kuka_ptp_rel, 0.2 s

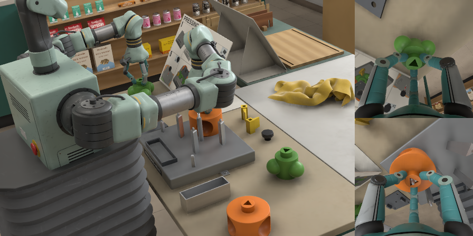R joints 83 3 -79 75 -141 122 11, 524 50 123, -1 0 -100, -95 -31 1, 31, tips 0 -25 146, 19 11 146, -21 12 147. L joints 68 60 -61 78 -143 119 122, 516 484 84, 0 0 -100, -85 53 0, 29, tips 0 22 146, 19 -11 146, -20 -12 146. Torso joints 358. Base. Camera -327 -1272 950, 43 77 -48, 83 -54 -12

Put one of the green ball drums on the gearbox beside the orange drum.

R: PTP_REL {A1 1.31, A2 0.04, A3 0.17, A4 0.12, A5 0.67, A6 0.92, A7 -0.28}
R: GRIP(35.0)
R: SET_thumb({thumb_x 0.0, thumb_y -3.5, thumb_z 0.6})
R: SET_index({index_x 2.1, index_y 1.5, index_z 0.6})
R: SET_middle({middle_x -2.1, middle_y 1.6, middle_z 0.7})
L: PTP_REL {A1 2.87, A2 0.45, A3 -1.28, A4 1.28, A5 -0.20, A6 2.85, A7 -1.91}
L: GRIP(13.9)
